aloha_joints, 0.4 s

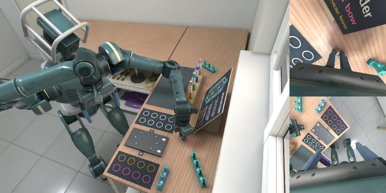R joints 133 13 -101 79 -49 98 -115, 416 -17 1100, 0 0 -100, 0 -100 0, 110. L joints 69 44 -69 83 74 -94 111, 528 273 776, 0 0 -100, 97 -26 0, 15. Torso joints 272. Base. Camera 955 -133 1638, -63 35 -69, 59 80 -13
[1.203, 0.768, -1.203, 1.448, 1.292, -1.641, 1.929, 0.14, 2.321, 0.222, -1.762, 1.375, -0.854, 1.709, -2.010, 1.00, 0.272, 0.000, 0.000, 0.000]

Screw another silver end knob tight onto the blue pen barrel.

[1.275, 0.845, -1.178, 1.538, 1.365, -1.733, 2.056, 0.00, 2.321, 0.223, -1.762, 1.377, -0.854, 1.708, -2.009, 1.00, 0.273, 0.000, 0.000, 0.000]
